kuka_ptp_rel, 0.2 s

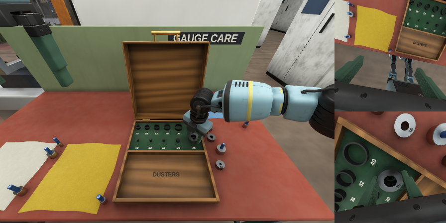R joints 118 25 -110 90 -85 72 -72, 524 -120 54, 0 0 -100, -71 -71 0, 47. L joints 2 139 55 106 -40 96 -129, 365 231 424, 0 0 -100, 0 -100 0, 110. Torso joints 446. Base. Head 0 41. Camera 175 0 517, 75 0 -66, 0 -100 0

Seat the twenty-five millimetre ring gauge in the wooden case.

R: PTP_REL {A1 -0.48, A2 -0.05, A3 -0.19, A4 -0.21, A5 -0.37, A6 -0.40, A7 -0.05}
R: GRIP(37.1)
